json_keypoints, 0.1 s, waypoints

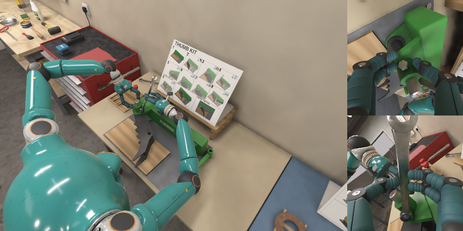R 528 208 195, 3 100 1, 78 -2 -62, 11, tips 0 -16 130, 12 12 132, -12 12 132. L 473 271 128, 16 -43 -89, 87 -36 33, 26, tips 0 22 146, 12 -21 146, -12 -22 147. Base. Camera 60 -404 900, 48 44 -75, 68 -73 0
{"right": {"points": [524.2, 87.6, 193.3, 515.8, 207.8, 204.2, 540.2, 207.3, 184.9], "thumb": [0.0, -16.0, 130.3], "index": [11.5, 12.4, 132.1], "middle": [-11.5, 12.1, 131.6]}, "left": {"points": [453.7, 322.7, 234.4, 493.2, 262.9, 135.3, 452.7, 279.5, 120.0], "thumb": [0.0, 22.2, 145.7], "index": [11.5, -21.0, 146.5], "middle": [-11.5, -21.8, 146.8]}, "base": [0.0, 0.0, 0.000]}

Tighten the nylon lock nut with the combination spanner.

{"right": {"points": [505.8, 85.3, 203.4, 499.0, 205.4, 209.4, 517.3, 205.1, 201.4], "thumb": [0.0, -2.2, 121.3], "index": [11.5, 2.1, 126.4], "middle": [-11.5, 1.9, 126.3]}, "left": {"points": [451.6, 323.7, 234.6, 492.6, 263.7, 136.2, 451.5, 280.5, 120.2], "thumb": [0.0, 22.3, 145.7], "index": [11.5, -20.4, 146.7], "middle": [-11.5, -21.7, 146.9]}, "base": [0.0, -0.4, 0.000]}
